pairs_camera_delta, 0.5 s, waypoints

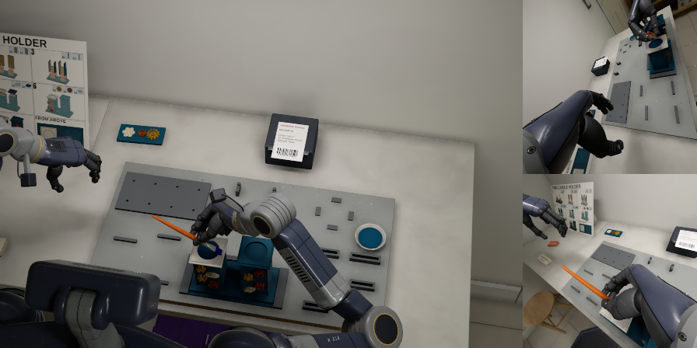R -133 133 1664, -64 64 43, -11 -63 77, 3, tips 16 37 124, 24 55 126, 6 54 124, -10 42 57, -20 38 53. L -401 16 1721, 2 58 82, -91 35 -23, 60, tips 14 -9 124, 24 -84 125, 6 -84 125, -10 -40 66, -21 -39 60. Base. Camera 1621, -2 -58 -81

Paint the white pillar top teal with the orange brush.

R: position x=-1 y=-20 z=+21 rotation rx=+0.3 ry=+0.1 rz=-0.2 grip=-3 thumb thumb_x=+5 thumb_y=+41 thumb_z=-24 index index_x=-6 index_y=-22 index_z=-10 middle middle_x=-1 middle_y=-17 middle_z=-10 ring ring_x=+0 ring_y=+0 ring_z=-1 little little_x=+1 little_y=+0 little_z=+1 | L: position x=-1 y=+0 z=+0 rotation rx=+0.0 ry=+0.0 rz=+0.0 grip=-1 thumb thumb_x=+0 thumb_y=+0 thumb_z=+0 index index_x=+0 index_y=+0 index_z=+0 ring ring_x=+0 ring_y=-1 ring_z=-1 little little_x=+0 little_y=+0 little_z=+0 | base forward=+0 left=+0 turn_left=+0.0
